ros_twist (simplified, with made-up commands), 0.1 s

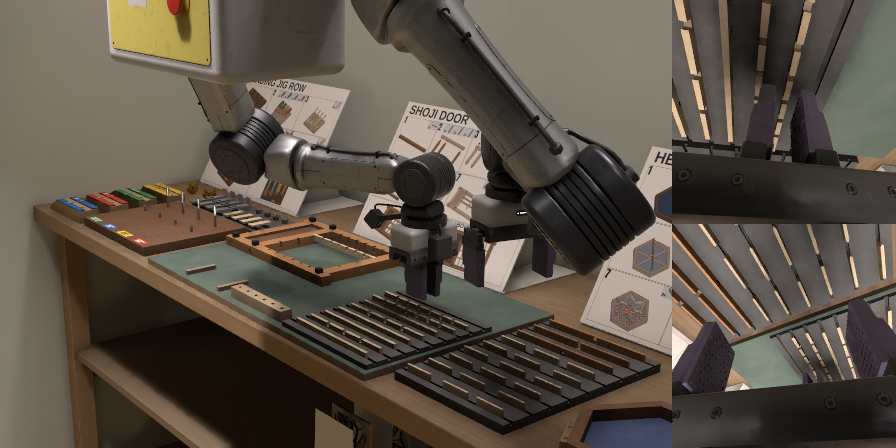R 304 -220 153, 0 0 -100, -96 26 0, 94. L 339 -8 62, 1 0 -100, 100 0 1, 17. Base. Camera -652 -1125 581, 57 78 -27, 80 -59 -1

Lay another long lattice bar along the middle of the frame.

right_twist: {linear: {x: 0.000, y: 0.000, z: 0.000}, angular: {x: 0.00, y: 0.00, z: 0.00}}
right_gripper: {position: 0.094}
left_twist: {linear: {x: 0.013, y: 0.002, z: -0.049}, angular: {x: 0.00, y: 0.00, z: 0.00}}
left_gripper: {position: 0.017}
cmd_vel: {linear: {x: 0.000, y: 0.000}, angular: {z: 0.00}}
